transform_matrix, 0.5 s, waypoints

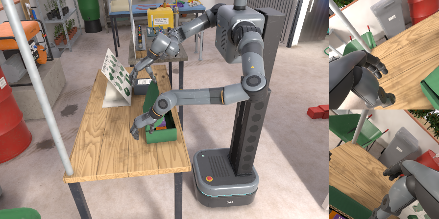R 556 178 1098, -3 1 -100, 100 9 -3, 96, tips 17 -10 123, 29 105 124, 6 105 125, -18 105 121. L 566 392 945, 2 -18 -98, -100 -8 0, 47, tips 17 -15 124, 26 -78 125, 6 -79 125, -15 -78 121. Base. Camera 495 1281 1655, -3 -83 -55, -100 6 -3
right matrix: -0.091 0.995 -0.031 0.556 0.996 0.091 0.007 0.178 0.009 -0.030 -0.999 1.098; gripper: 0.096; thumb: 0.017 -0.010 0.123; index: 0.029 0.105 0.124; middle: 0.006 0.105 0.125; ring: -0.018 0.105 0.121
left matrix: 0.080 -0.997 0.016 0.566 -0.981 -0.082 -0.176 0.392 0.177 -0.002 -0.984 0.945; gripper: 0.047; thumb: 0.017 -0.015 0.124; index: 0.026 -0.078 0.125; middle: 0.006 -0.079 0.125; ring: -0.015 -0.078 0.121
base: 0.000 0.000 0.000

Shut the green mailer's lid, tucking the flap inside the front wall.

right matrix: -0.090 0.996 -0.003 0.632 0.996 0.090 0.008 0.183 0.008 -0.002 -1.000 1.129; gripper: 0.088; thumb: 0.017 -0.003 0.125; index: 0.029 0.104 0.124; ring: -0.018 0.104 0.121
left matrix: 0.081 -0.997 0.014 0.568 -0.981 -0.082 -0.177 0.392 0.177 0.001 -0.984 0.943; middle: 0.006 -0.078 0.124; ring: -0.016 -0.079 0.121
